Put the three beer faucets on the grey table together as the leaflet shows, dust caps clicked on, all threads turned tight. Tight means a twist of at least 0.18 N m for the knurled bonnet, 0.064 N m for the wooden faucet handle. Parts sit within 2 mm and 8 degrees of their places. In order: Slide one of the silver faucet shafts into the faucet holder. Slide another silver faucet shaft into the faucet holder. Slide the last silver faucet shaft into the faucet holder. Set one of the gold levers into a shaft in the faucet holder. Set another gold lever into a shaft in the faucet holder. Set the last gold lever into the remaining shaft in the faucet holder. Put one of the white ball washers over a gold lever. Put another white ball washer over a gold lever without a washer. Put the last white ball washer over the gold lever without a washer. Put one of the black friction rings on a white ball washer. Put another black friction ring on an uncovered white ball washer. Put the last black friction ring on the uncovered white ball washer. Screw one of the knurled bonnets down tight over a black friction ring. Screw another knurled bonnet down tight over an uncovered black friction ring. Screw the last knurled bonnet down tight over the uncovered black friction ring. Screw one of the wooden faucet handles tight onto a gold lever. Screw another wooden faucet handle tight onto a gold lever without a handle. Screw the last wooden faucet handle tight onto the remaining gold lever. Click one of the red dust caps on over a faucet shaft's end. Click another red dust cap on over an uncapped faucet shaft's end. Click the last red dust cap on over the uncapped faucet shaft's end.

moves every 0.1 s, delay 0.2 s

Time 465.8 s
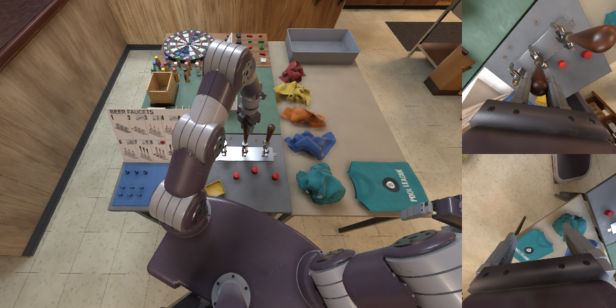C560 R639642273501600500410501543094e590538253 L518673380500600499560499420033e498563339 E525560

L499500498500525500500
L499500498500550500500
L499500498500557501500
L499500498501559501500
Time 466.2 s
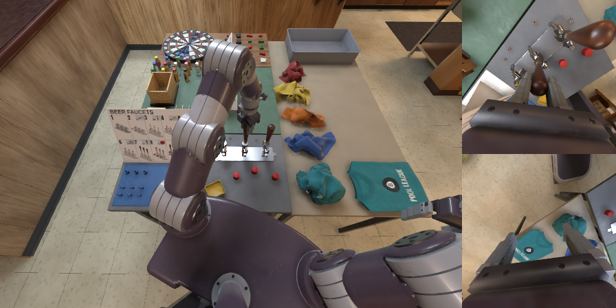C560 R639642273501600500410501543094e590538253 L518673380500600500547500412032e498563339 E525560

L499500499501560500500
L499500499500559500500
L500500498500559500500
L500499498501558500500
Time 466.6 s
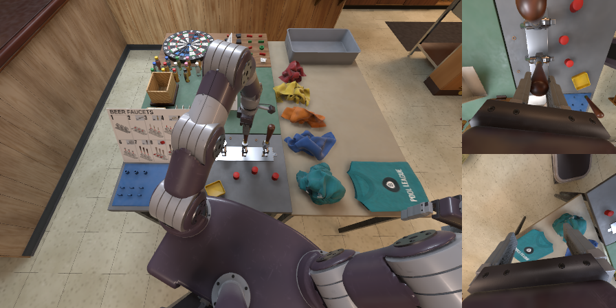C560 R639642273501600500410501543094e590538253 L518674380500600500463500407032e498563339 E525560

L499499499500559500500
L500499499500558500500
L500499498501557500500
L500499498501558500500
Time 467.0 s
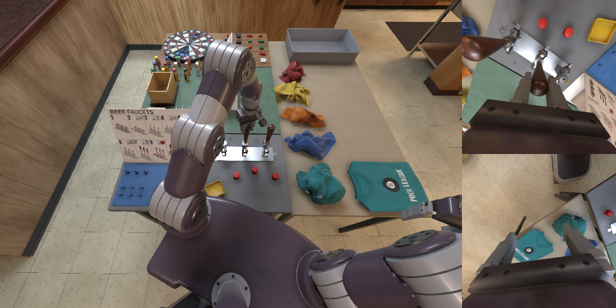C560 R639642273501600500410501543094e590538253 L518674380500600499404500472032e498563339 E525560

L499499498500559500500
L499499499500558501500
L500499498501558501500
L500499498501559501500
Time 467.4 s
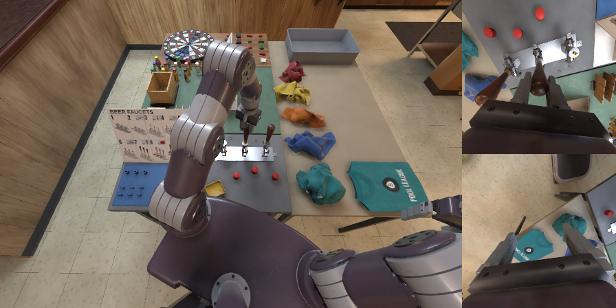C560 R639642273501600500410501543094e590538253 L518674380501600500417501556032e498563339 E525560

L499499499501558501500
L499499499501557500500
L500499499501558500500
L500499499501558500500
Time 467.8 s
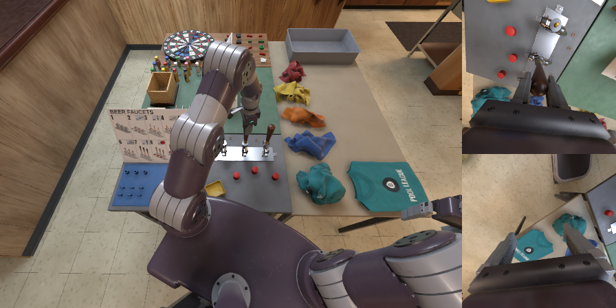C560 R639642273501600500410501543094e590538253 L518674380500600499491501600032e498563339 E525560

L500499499501559500500
L500499498501558500500
L500499498501558500500
L500499499501557500500
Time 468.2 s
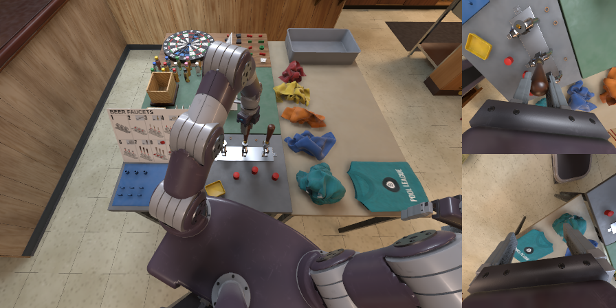C560 R639642273501600500410501543094e590538253 L518674380500600499572501569032e498564339 E525560

L500499498501548499500
L500499498500535499510
L500499498500519499509
L500499499500503499500
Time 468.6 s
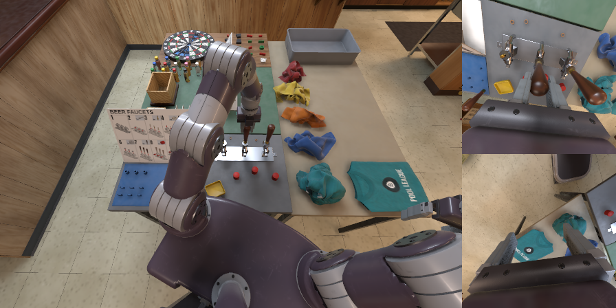C560 R639642273501600500410501543094e590538253 L518674380500600500600500495032e498564338 E525560

L499499500500476499500
L499499500500453500500
L499499500500444500500
L499499499500442499500
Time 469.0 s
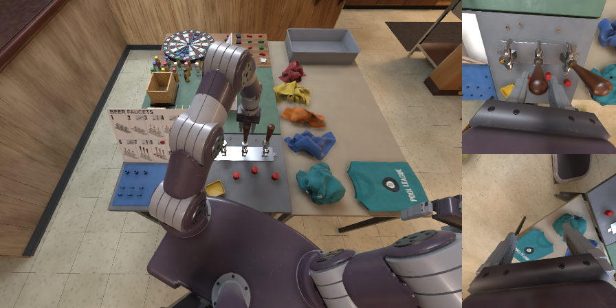C560 R639642273501600500410501543094e590538254 L518674380500600500600500494041e498564339 E525560

L499499499500442499500
L498500499500441500500
L499500499499441500500
L499499499499442499500
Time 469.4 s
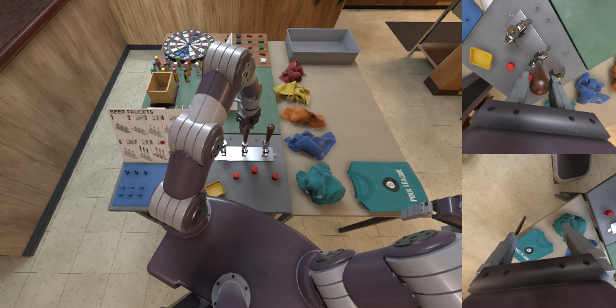C560 R639642273501600500410501543094e590538253 L518674380500600500570500572041e498564338 E525560

L499499499500443499500
L499499499500442500500
L499499499500442500500
L499499500500442499500
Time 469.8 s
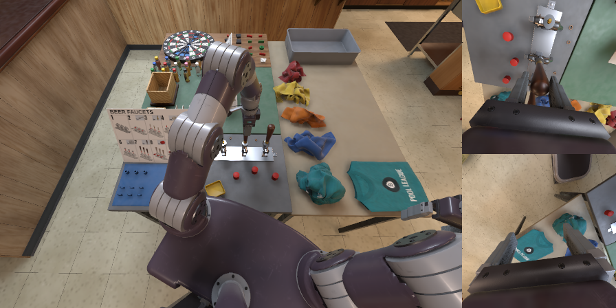C560 R639642273501600500410501543094e590538253 L518674380500600500487500599041e498564338 E525560

L499500500499442499500
Re500501500 L498500499499442499500e501499504
L498499499500441500500
L499499499500442500500
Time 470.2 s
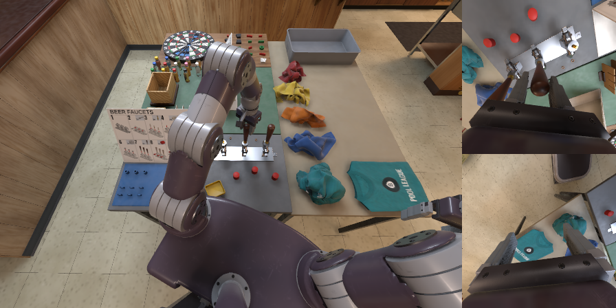C560 R639642273501600500410501543094e590538254 L518674380500600500415500553041e498564339 E525560

L499499499500441499500
L499499499500442499500
L499500499500442499500
L499499500500441499500
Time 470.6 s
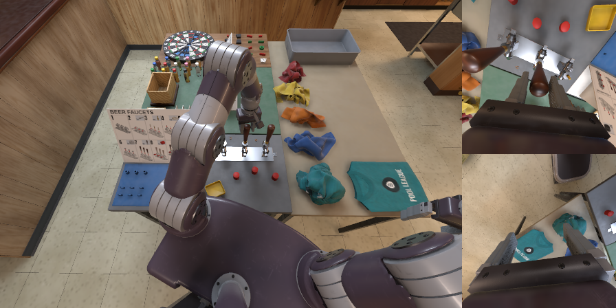C560 R639642273501600500410501543094e590539253 L518674380500600500406500467041e498564339 E525560

L499499500500442499500
L499499499500442500500
L499499499500442500500
L499499499500444499500
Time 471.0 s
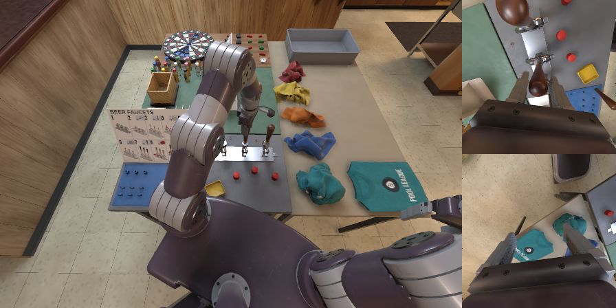C560 R639642273501600500410501543094e590539253 L518674380500600500466500406041e498564339 E525560

L499499499500453499500
L499499500500465500487
L499499500500481500500
L499500498500494500500
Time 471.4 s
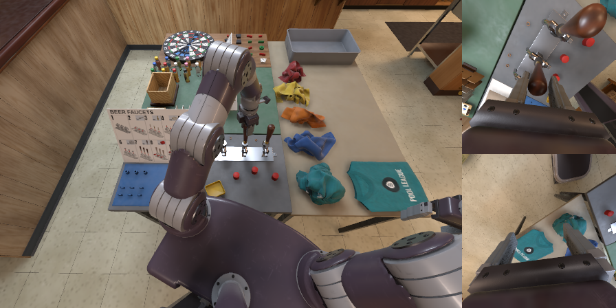C560 R639642273501600500410501543094e590539253 L518674380500600500545500411041e498564339 E525560

hold
L499500498500500500495
hold
hold
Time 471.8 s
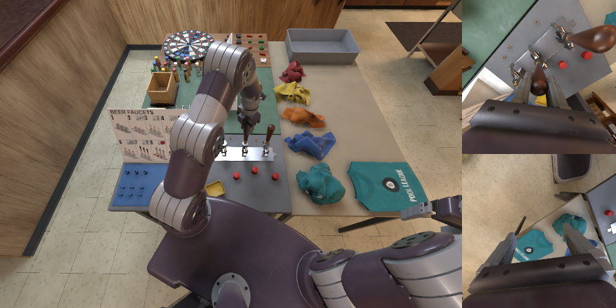C560 R639642273501600500410501543094e590539253 L518674380500600500560500420033e498564339 E525560

L499500498500525500500
L499500498500550500500
L499500498500558501500
L499500498500558501500
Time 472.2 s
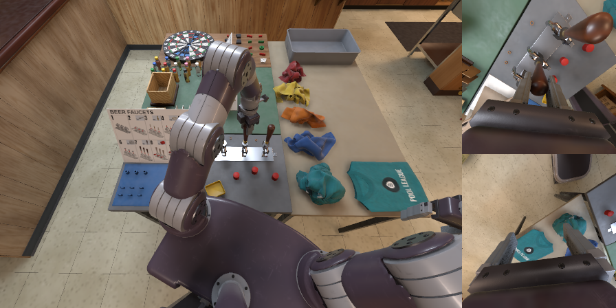C560 R639642273501600500410501543094e590539253 L518674380500600500538500407032e498564339 E525560

L499500498500558500500
L499500498500558500500
L499500498501558500500
L500500499501559500500
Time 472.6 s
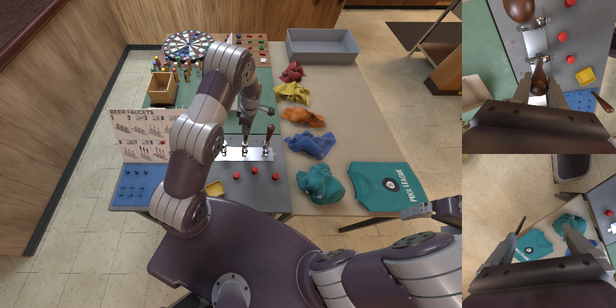C560 R639642273501600500410501543094e590539253 L518674380500600500452500412032e498564339 E525560

L500500499500558501500
L499500498500558501500
L499500498500559500500
L499500498500558500500
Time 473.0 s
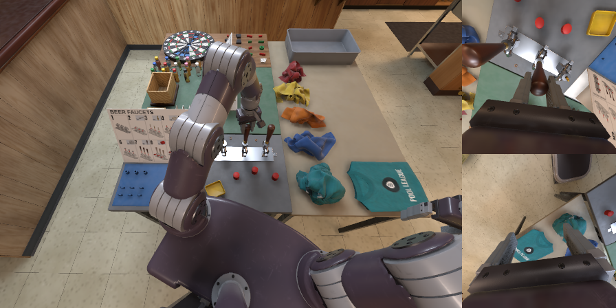C560 R639642273501600500410501543094e590539253 L518674380500600500402500482032e498564339 E525560

L500500498500558501500
L500500498501558501500
L499500498501558500500
L499500499500559501500
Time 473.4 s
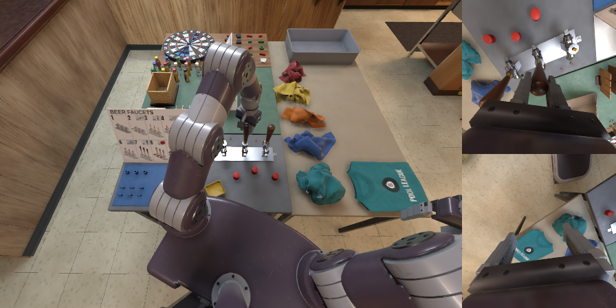C560 R639642273501600500410501543094e590539253 L518674380500600500424500565032e498564339 E525560

L499500499501559501500
L499500498501559501500
L499500498501558501500
L500500499501558500500
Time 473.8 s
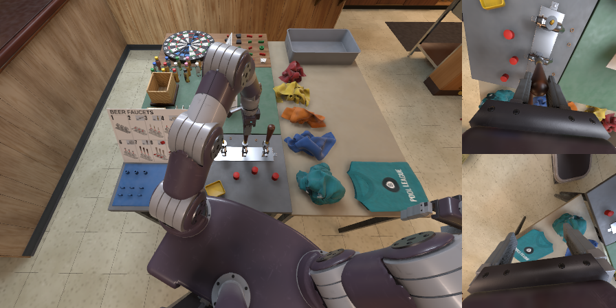C560 R639642273501600500410501543094e590539253 L518674380500600499502501600032e498564339 E525560

L500500499501559500500
L500500498501559500500
L500500498501559500500
L500500498500557500500
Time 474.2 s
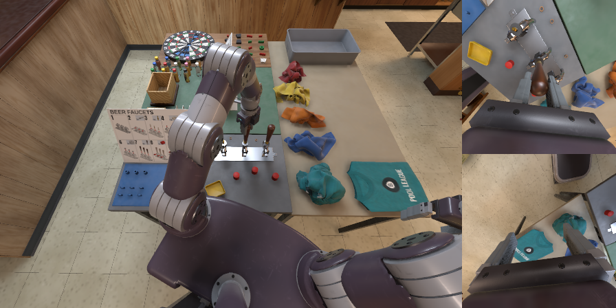C560 R639642273501600500410501543094e590539253 L518674380500600500579500561032e498564339 E525560

L500500498500548500500
L499500498500535500510
L499499498500520500509
L500499499500502499500
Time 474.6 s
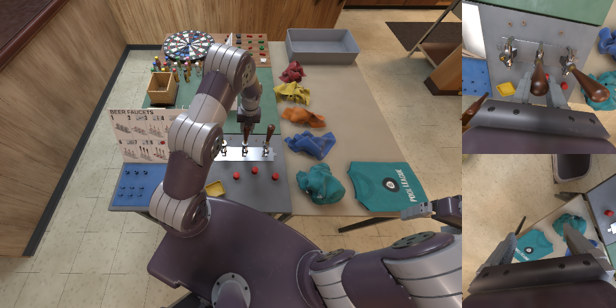C560 R639642273501600500410501543094e590539253 L518674380500600500599500489033e498564338 E525560

L499499500500476499500
Re501501501 L499499500500453500500e501498503
L499499500500443500500
L499500499500441499500
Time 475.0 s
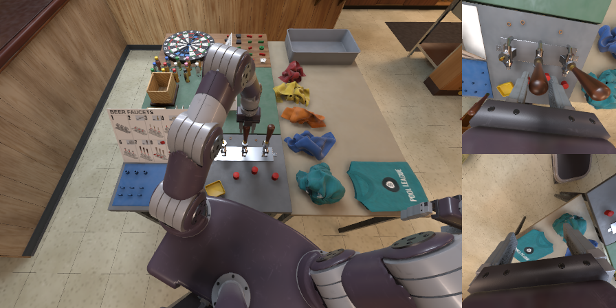C560 R639642273501600500410501543094e590539253 L518674380500600500600500503041e498565339 E525560

L499500499500441499500
L499499499500442500500
L499499499500442500500
L499499500500442500500
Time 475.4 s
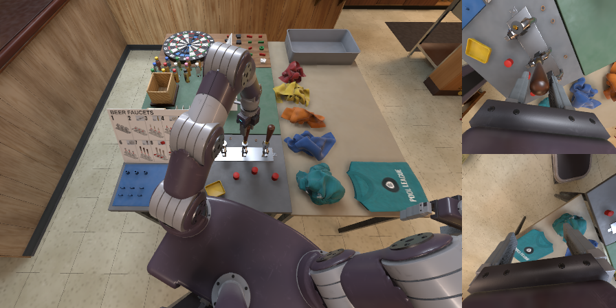C560 R639643273501600500410501543094e590539253 L518675380500600500560500580041e498564339 E525560

L499499500500442499500
L499499499500442499500
L498499499499442499500
L499499499499442499500
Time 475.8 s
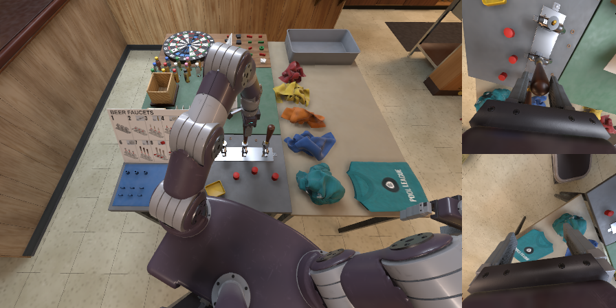C560 R639643273501600500410501543094e590539253 L518675380500600500476500597041e498564339 E525560

L499500499500442500500
L499500499500443500500
L499499499500442499500
L499499500500442499500
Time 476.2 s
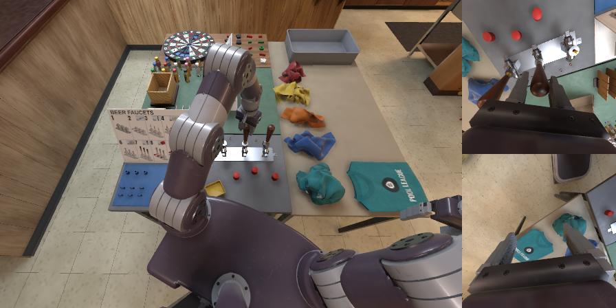C560 R639643273501600500410501543094e590539253 L518675380500600500410500543041e498565339 E525560

L499499500499442499500
L498499499499442499500
L498499499500442500500
L499499499500442500500
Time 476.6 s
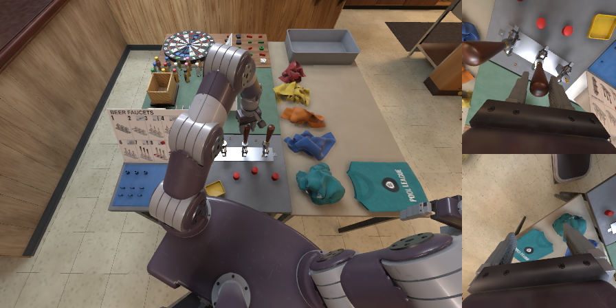C560 R639643273501600500410501543094e590539253 L518675380500600499410500457041e498565339 E525560

L500499499500442499500
L499500499500442499500
L498500499500442500500
L499499500500445500500
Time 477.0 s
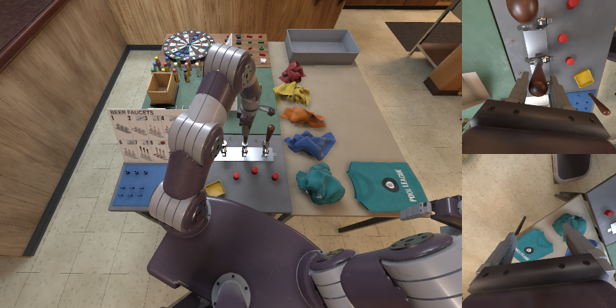C560 R639643273501600500410501543094e590539253 L518675380500600500477500403041e498565339 E525560

L499499499500453499500
L499499499500465499488
L499499499500481500500
L499499499500494500500
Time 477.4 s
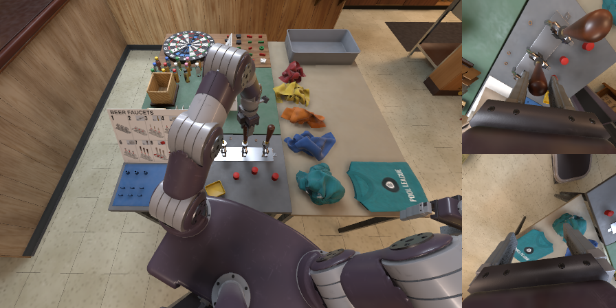C560 R639643273501600500410501543094e590539253 L518675380500600500551499414041e498565339 E525560

hold
L499499498500500500496
hold
hold
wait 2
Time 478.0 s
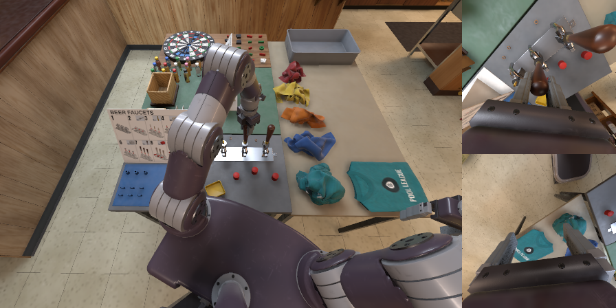C560 R639643273501600500410501543094e590539253 L518675380501600500560499420033e498565339 E525560

L500499498500523501500
L500499498501545501500
L499499499501553500500
L499499499500550500500
L500499498500537500500
